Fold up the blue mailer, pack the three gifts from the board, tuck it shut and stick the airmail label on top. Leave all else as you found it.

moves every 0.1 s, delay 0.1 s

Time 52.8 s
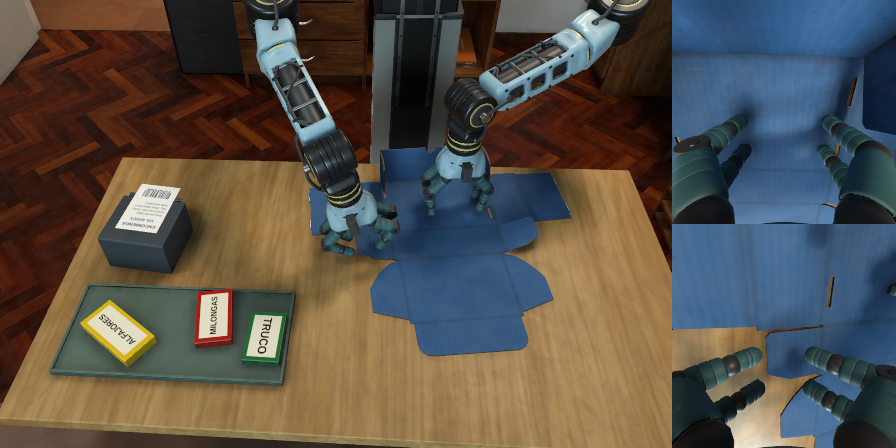C546 R508697421526597502596474506036t519473611i519526611m481526611r481474611e469617487 L551695447500600500600500508075t519546631i519455631m481455631r481546631e615619482

R501504501
R506501501500500498500 Lt500498501m500498501
R512501501501500496500 Li500498500m500498500
R511501501 Lr500498500
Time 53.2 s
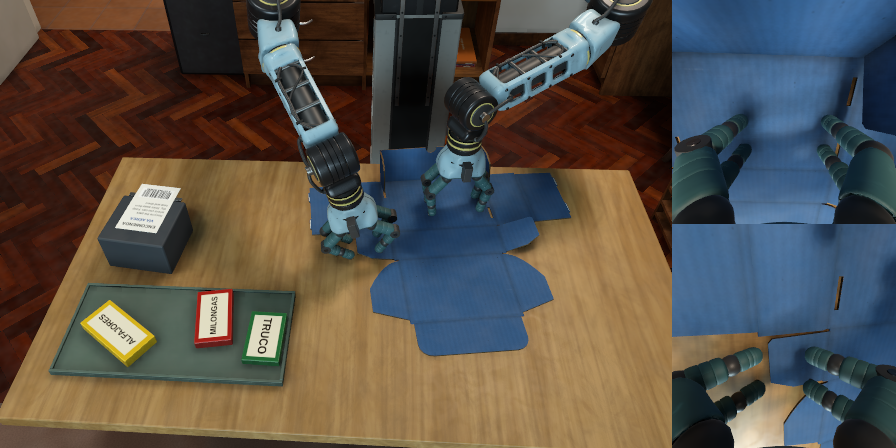C546 R508699421525597501597475506036t519474610i519526611m481526611r481474610e470617487 L551695447500600499600500508075t519546631i519455631m481455631r481546631e615618482

R507500501500500497500
R505498501500500495500r500499501
R505494501500500491500
R506492501501500488500 Lm500497500
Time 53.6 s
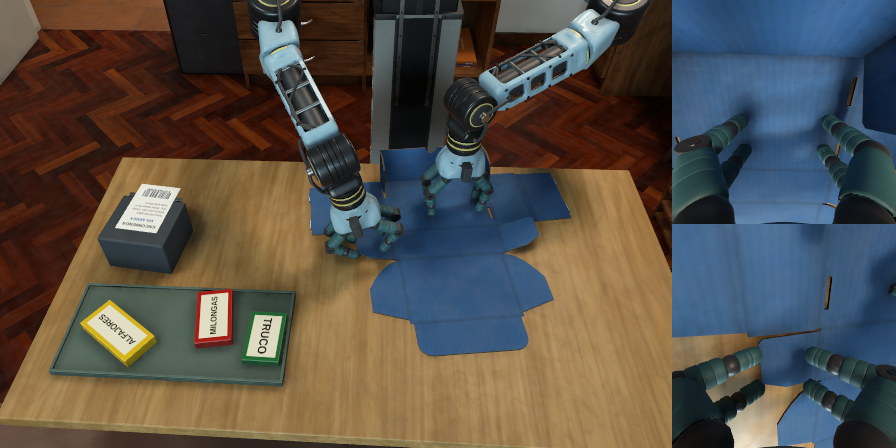C546 R510698421529596502596471505037t519473611i519526611m481526611r481473611e470617487 L551695447500600500600500508075t519546631i519455631m481455631r481546631e615618482

R506490501501500487500
R507489501501500486500t500501500m500499500r500501500 Li500497500
R508488501501500485500t500503499i500496499m500496499r500504499 Lt500497500
R509487502501500484500t500504499i500495498m500495498r500506498
